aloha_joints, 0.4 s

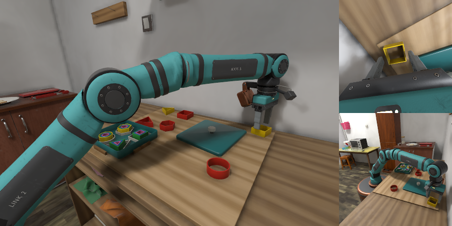R joints 21 44 48 0 88 -103, 991 -362 56, 0 0 -100, -99 14 0, 67. Base. Camera 304 -543 340, 65 68 -34, 71 -70 -5
[0.372, 0.764, 0.835, 0.005, 1.536, -1.803, 0.61, 0.000, 0.000, 0.000]

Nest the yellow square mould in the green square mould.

[0.372, 0.762, 0.870, 0.005, 1.503, -1.804, 0.61, 0.000, 0.000, 0.000]
